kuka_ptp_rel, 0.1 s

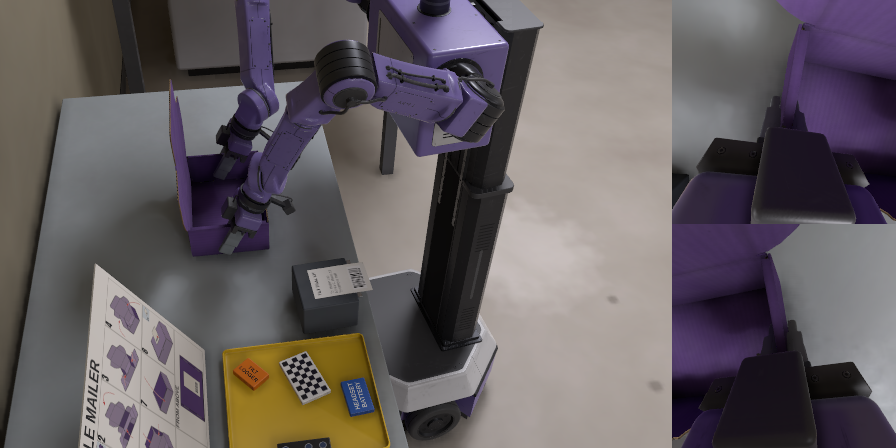R joints 117 15 35 114 -105 -54 133, 496 -114 30, 47 -7 -88, -14 -99 1, 13. L joints 122 8 22 109 -115 -28 119, 529 128 24, 46 -5 -88, -14 -99 -1, 13. Torso joints 768. Base. Camera 664 1268 1147, -23 -69 -68, -95 30 2

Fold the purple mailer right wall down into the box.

R: PTP_REL {A1 -0.17, A2 -0.07, A3 -0.04, A4 -0.13, A5 -0.13, A6 0.04, A7 0.08}
R: GRIP(7.7)
L: GRIP(7.7)
